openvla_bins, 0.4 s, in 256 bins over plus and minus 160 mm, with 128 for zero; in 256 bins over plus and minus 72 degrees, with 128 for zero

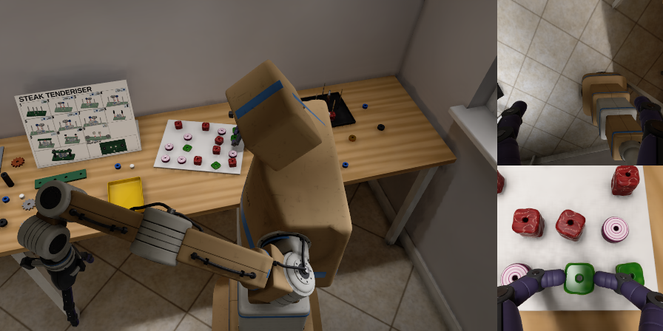R -64 -116 1787, -48 51 72, 13 -76 63, 29, tips 0 -24 130, 0 22 130. L -379 281 948, -1 64 77, -2 -77 64, 126, tips 0 75 146, 0 -74 147. Base. Camera 1336, 1 -64 -77

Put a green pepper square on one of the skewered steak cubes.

165 87 107 128 138 141 28 128 128 127 128 128 128 128 128 128 128 128 128 255 128 128 128 128 128 128 128 128 128
